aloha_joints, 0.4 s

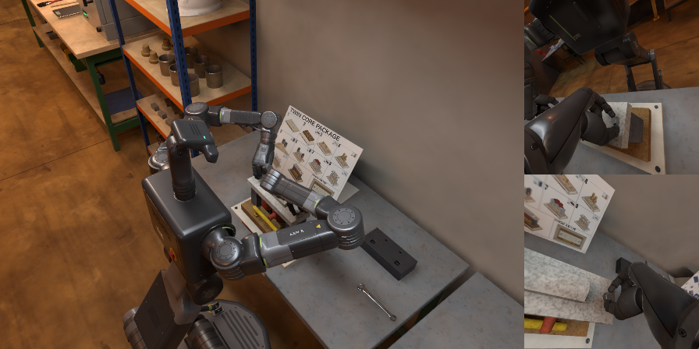R joints 107 28 -100 130 66 -96 114, 375 -74 1056, 0 -1 -100, 97 -23 0, 7, tips 12 31 124, 16 62 124, 6 45 63, -10 43 56, -22 42 51. L joints 87 45 -80 98 126 -96 -86, 365 164 1056, 0 0 -100, 80 60 0, 7, tips 13 -32 124, 16 -63 125, 7 -45 63, -10 -42 56, -22 -42 50. Torso joints 342. Base. Camera -286 -828 2185, 40 60 -69, 83 -56 0
[1.523, 0.787, -1.399, 1.715, 2.194, -1.677, -1.496, 0.07, 0.013, -0.032, 0.124, 0.016, -0.063, 0.125, 0.007, -0.045, 0.063, -0.010, -0.042, 0.056, -0.022, -0.042, 0.050, 1.864, 0.491, -1.738, 2.273, 1.153, -1.668, 1.997, 0.07, 0.012, 0.031, 0.124, 0.016, 0.062, 0.124, 0.006, 0.045, 0.063, -0.010, 0.043, 0.056, -0.022, 0.042, 0.051, 0.342, 0.000, 0.000, 0.000]

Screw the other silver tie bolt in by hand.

[1.523, 1.004, -1.406, 1.932, 2.080, -1.278, -0.917, 0.07, 0.013, -0.032, 0.124, 0.016, -0.063, 0.125, 0.007, -0.045, 0.063, -0.011, -0.042, 0.057, -0.022, -0.042, 0.050, 1.838, 0.759, -1.743, 2.321, 1.103, -1.177, 1.223, 0.08, 0.015, 0.030, 0.124, 0.015, 0.060, 0.124, 0.006, 0.044, 0.064, -0.011, 0.043, 0.056, -0.021, 0.041, 0.052, 0.343, 0.000, 0.000, 0.000]
